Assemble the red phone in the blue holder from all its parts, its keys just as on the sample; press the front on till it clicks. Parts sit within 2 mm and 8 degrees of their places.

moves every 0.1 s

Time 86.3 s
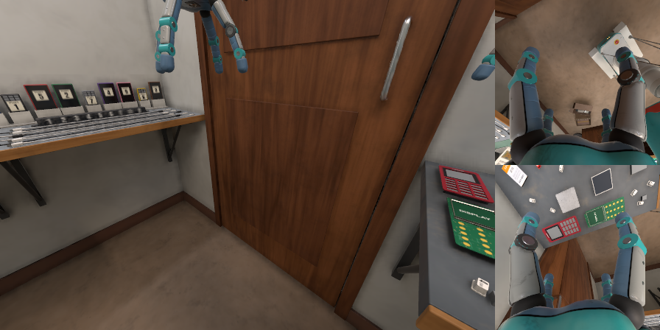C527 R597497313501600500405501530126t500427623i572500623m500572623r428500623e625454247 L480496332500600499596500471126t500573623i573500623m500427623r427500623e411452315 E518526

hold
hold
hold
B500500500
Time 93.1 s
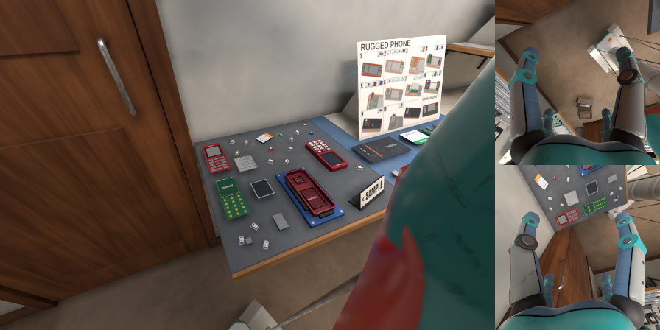C543 R481498341501600501429501430126t500427623i572500623m500572623r428500623e547472351 L395496262501600500571500571126t500573623i573500623m500427623r427500623e379460193 E455543

R504498497
hold
hold
R502499499 L502498500
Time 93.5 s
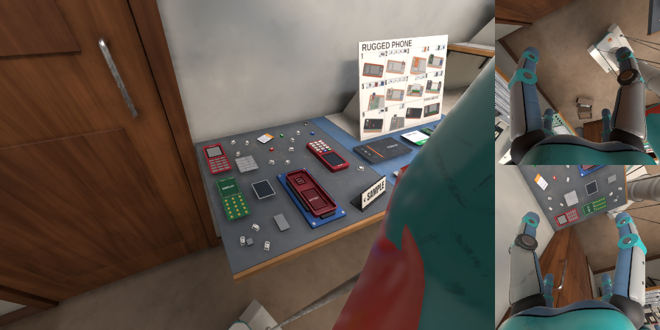C543 R482498340501600501429501430126t500427623i572500623m500572623r428500623e547472351 L396496261501600500571500571126t500573623i573500623m500427623r427500623e379460193 E455543

L501499501
hold
hold
hold
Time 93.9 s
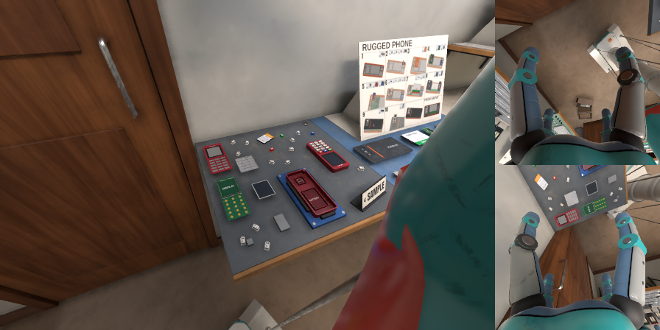C543 R483494338501600501429501429126t500427623i572500623m500572623r428500623e548468349 L397492259501600500570500571126t500573623i573500623m500427623r427500623e380456191 E455543

Ri501500500r499500500
Ri506500497r494500497
Ri512500494r488500494
Ri515500491r485500491
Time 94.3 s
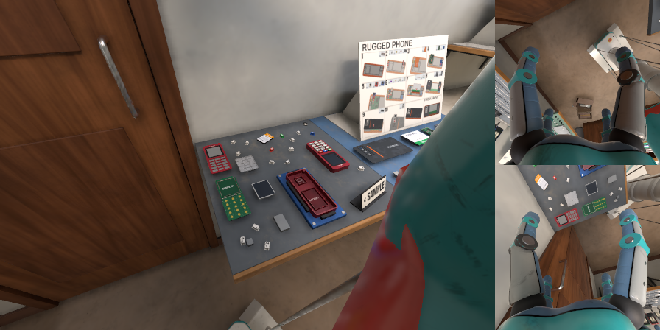C543 R482498341501600500429501430126t500427623i580500620m500572623r420500620e548472351 L396496262501600500571500571126t500573623i573500623m500427623r427500623e379460194 E455543

Ri515500491r485500491
Ri513500491r487500491
Ri509500493r491500493
hold
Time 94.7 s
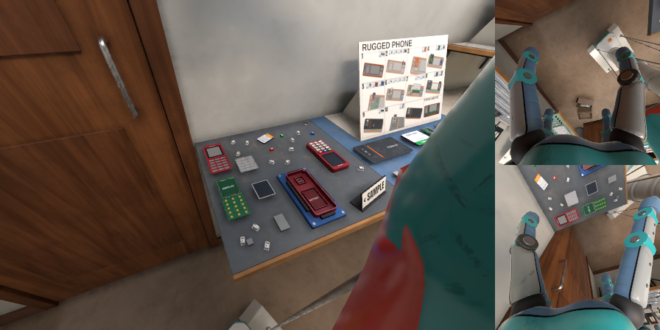C543 R482498341501600501429501430126t500427623i594500610m500572623r406500610e547472351 L396496262501600500571500571126t500573623i573500623m500427623r427500623e379460194 E455543

Ri502500498r498500498
R502499499t500507500m500494500
R503500500t500512500m500488500e503496500
R507504502500499500500t500512500m500489500e512494501
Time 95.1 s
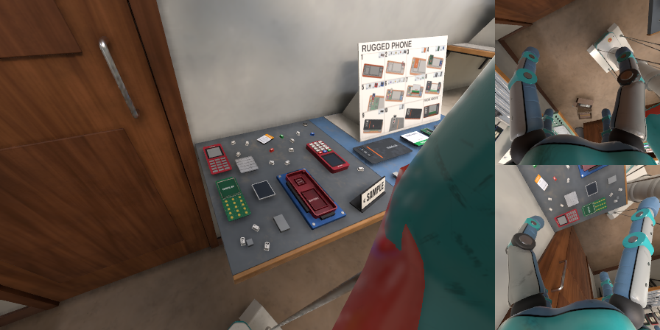C543 R485496340501600501429501429115t500436624i593500611m500564624r407500611e550469351 L398493261501600500570500571126t500573623i573500623m500427623r427500623e382457192 E455543

R514512506500497500500t500509499m500490499e523492501
R523522510500496500500t500507500m500490500e534489499
R532534515500495501500t500505500m500489500e546493497
R539547518500493501500t500505500m500488500e548510495
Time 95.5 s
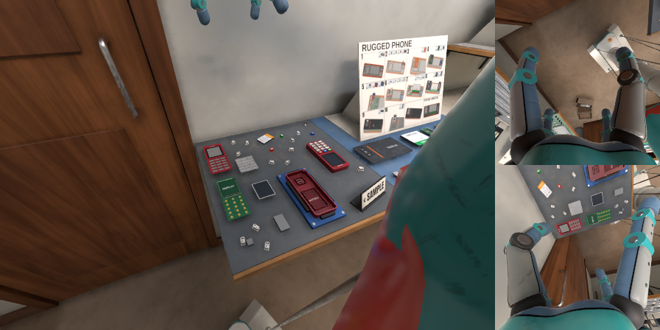C543 R495507344500600501435501424094t500445623i594500611m500552623r406500611e563464349 L397492259501600500570500571126t500573623i573500623m500427623r427500623e380456191 E455543

R543559520500492501500t500506500m500489500e549517491 Le500501500
R544569520500492500500t500507500m500489496
R545575520500492500500t500508500m500488493
R544576521500492501500t500508500m500488489
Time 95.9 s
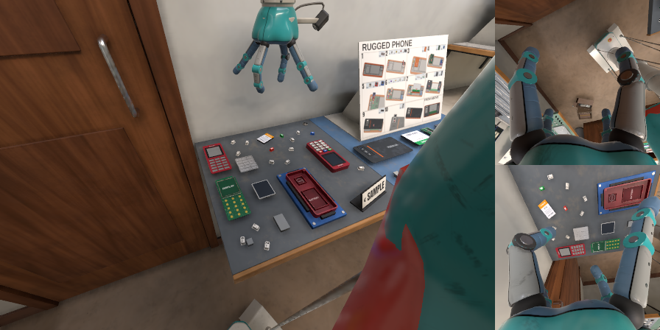C543 R511539354500600500443500418075t500452623i594500611m500540620r406500611e582476346 L396496262501600500571500571126t500573623i573500623m500427623r427500623e379460194 E455543

R544573521500492500500t500508498m500488491
R544567520501492500500t500508495m500489494
R542557519501493501500t500510492m500490498
R538545517500494500500t500511490m500494499
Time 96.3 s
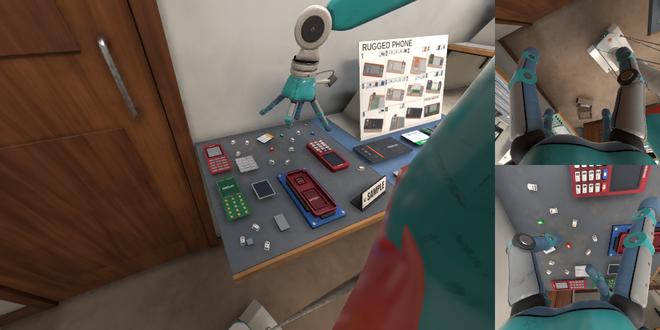C543 R533571364500600500454500411047t500465617i594500611m500525612r406500611e591483341 L396496262501600500571500571126t500573623i573500623m500427623r427500623e379460194 E455543

R530531514500495500500t500511492m500495499
R521519509501496500500t500508496m500498500
R511509505501498500500t500506499
R505503502t500505500m500499500
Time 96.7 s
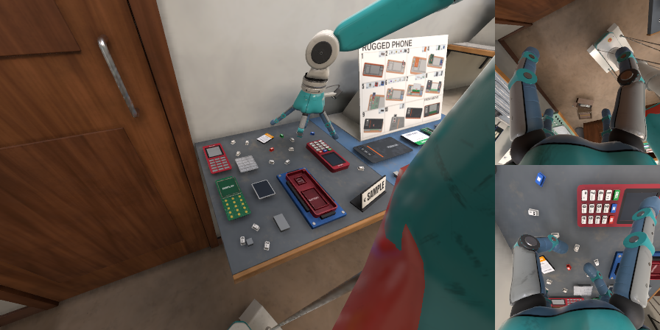C543 R540579368500600500459500409034t500475612i594500611m500522611r406500611e593486339 L396496262501600500571500571126t500573623i573500623m500427623r427500623e379460194 E455543

Rt500497501m500498499
R501499499t500502500i503500497m500499500r497500497
Rt500503499
hold
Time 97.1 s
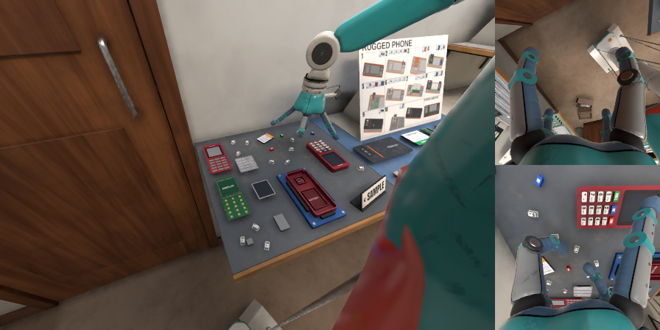C543 R541579368500600500459500409031t500477611i594500610m500521611r406500610e594486339 L396496262501600500571500571126t500573623i573500623m500427623r427500623e379460194 E455543

hold
Ri502500498r498500498
R500497500
hold
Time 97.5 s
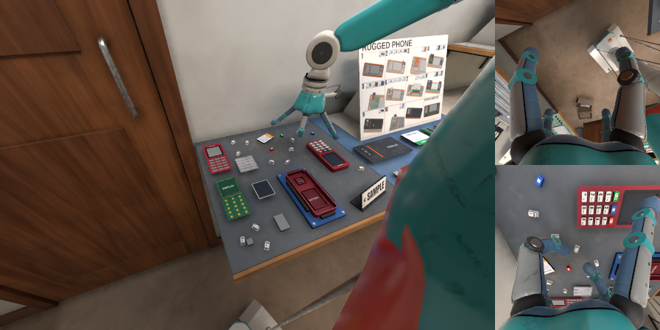C543 R541579368500600500459500409029t500479611i594500611m500521611r406500611e594486339 L396496262501600500571500571126t500573623i573500623m500427623r427500623e379460194 E455543

hold
hold
R503497501500501500500t500504500m500495500
R507495504499504499500
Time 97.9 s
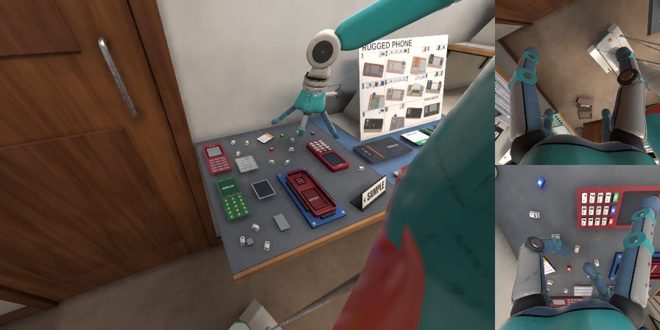C543 R541579368500600500458500409028t500479611i594500611m500521611r406500611e594486339 L396496262501600500571500571126t500573623i573500623m500427623r427500623e379460194 E455543

R516496511498512497500t500504500m500495500
R525498518497520495500t500504500m500495500
R535500525495526493500
R540501529494529493500t500500499m500497498e494504503
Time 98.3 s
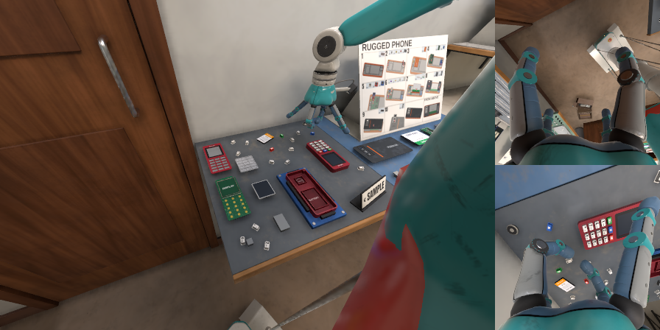C543 R554578378507599492431500428016t500485611i594500611m500514611r406500611e594485339 L396496262501600500571500571126t500573623i573500623m500427623r427500623e379460194 E455543

R536506527494528494500t500506496i501500499m500489493r499500499e490510503
R530511522495523496500t500501499i502500498m500496498r498500498e488517503
R519513513496514498500t500505498i500500499m500492496r500500499e488516503
R510510506498507498500t500499503i503500497m500505504r497500497e492512500
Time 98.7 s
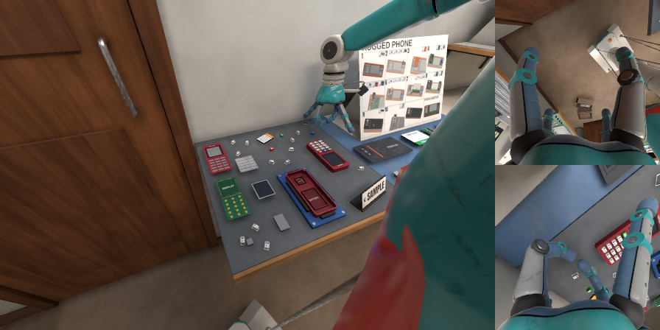C543 R565583385509598483413499451006t500488609i592500612m500507607r408500612e589491341 L396496262501600500571500571126t500573623i573500623m500427623r427500623e379460194 E455543

R504504502e496506500
Ri506500495r494500495
hold
Ri503500497r497500497
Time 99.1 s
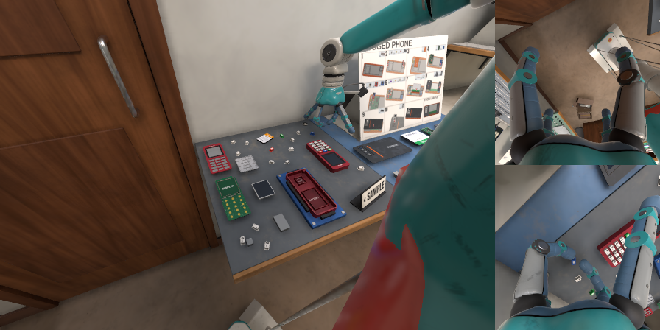C543 R566584386510598483412500452013t500487611i596500609m500513611r404500609e588492341 L396496262501600500571500571126t500573623i573500623m500427623r427500623e379460194 E455543

R501500500m500501500
R504504503500495500500i501500499r499500499
R507509506500490500500i502500498r498500498
R507510506501491500500i502500498r498500498
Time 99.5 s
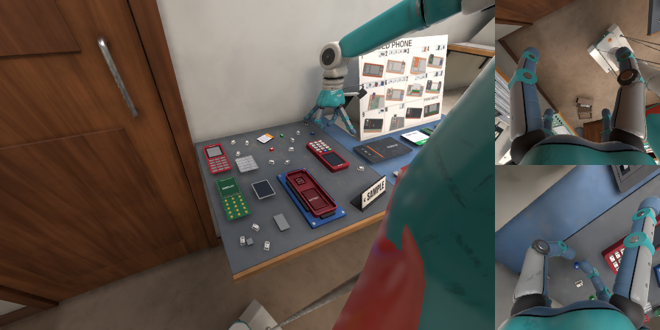C543 R568587388511598483417500444014t500487611i594500611m500514611r406500611e586495341 L396496262501600500571500571126t500573623i573500623m500427623r427500623e379460194 E455543

R504510503501494501500i503500497r497500497
R502507501
R501505500
Rr498500498
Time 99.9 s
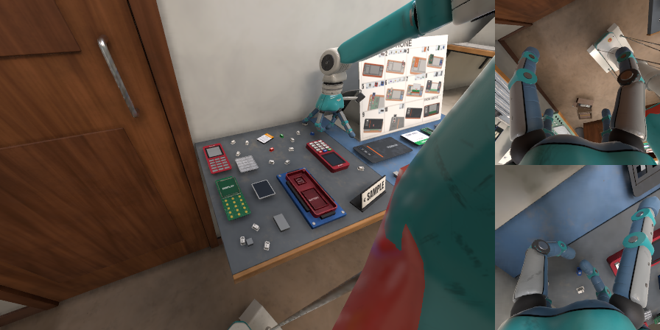C543 R568590388511598484419500441014t500487611i594500611m500514611r406500610e585498341 L396496262501600500571500571126t500573623i573500623m500427623r427500623e379460194 E455543

R501501499r498500498
R502501496r498500498
R503500492
R506500486499500499500r498500498
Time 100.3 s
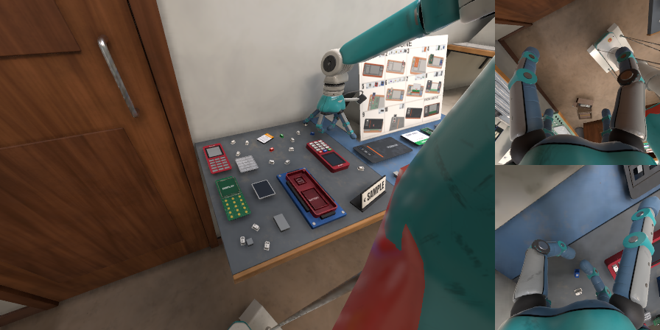C543 R569590387511598485419500442014t500487611i594500611m500514611r404500609e587497340 L396496262501600500571500571126t500573623i573500623m500427623r427500623e379460194 E455543

R507500482r497500497
R508499480r497500497
R508499481r499500498
R506499486r499500498
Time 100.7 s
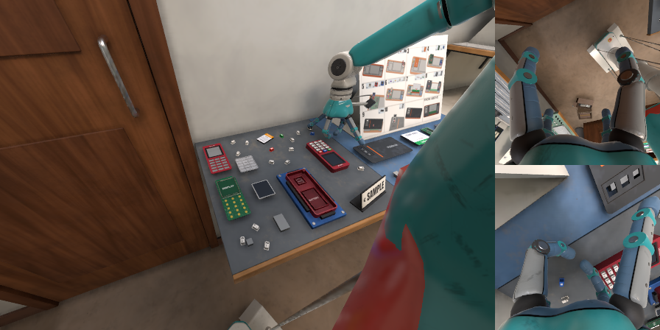C543 R572590379511598485419500441014t500487611i594500611m500514611r402500607e593493338 L396496262501600500571500571126t500573623i573500623m500427623r427500623e379460194 E455543

R504499491
R502499495r499500499
R502497498r499500499
R501494499r500500499
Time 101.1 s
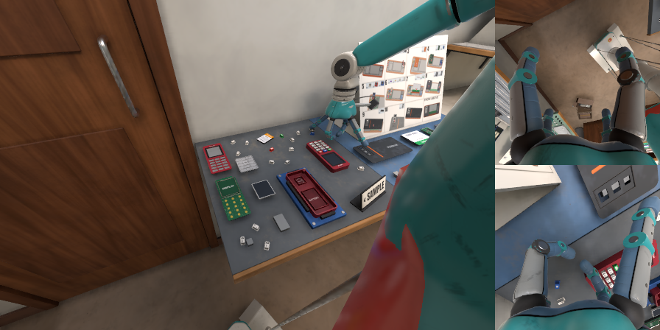C543 R573590377511598485419500441014t500487611i594500611m500514611r403500608e595491337 L396496262501600500571500571126t500573623i573500623m500427623r427500623e379460194 E455543

R500492500t500496500m500504500
R499491501500502500500t500490500m500509500r499500499
R498491503501506501500m500509500r499500499
R495493509502516501500
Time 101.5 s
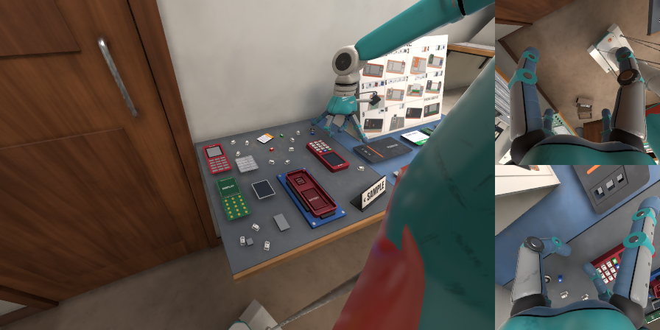C543 R572587378510598485415500448030t500478611i594500610m500521611r405500610e596489337 L396496262501600500571500571126t500573623i573500623m500427623r427500623e379460194 E455543

R492496514503527502500r498500498
R488498519505536502500
R485499523506543501500e489506505
R484499524507545500500i503500497e487505506
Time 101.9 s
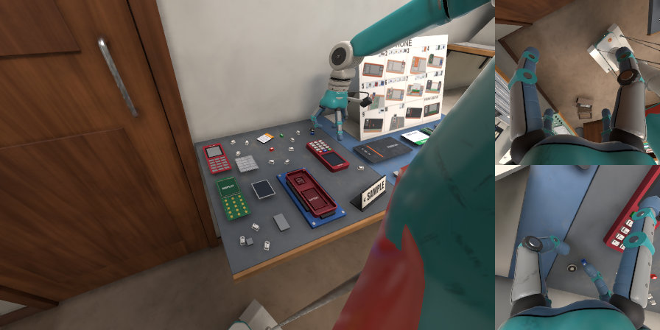C543 R566586387500600490400500503033t500477611i594500610m500523611r406500610e593492339 L396496262501600500571500571126t500573623i573500623m500427623r427500623e379460194 E455543

R485499524507544499500
R487499520506539498500
R489499516505532498500
R493501510503520498500
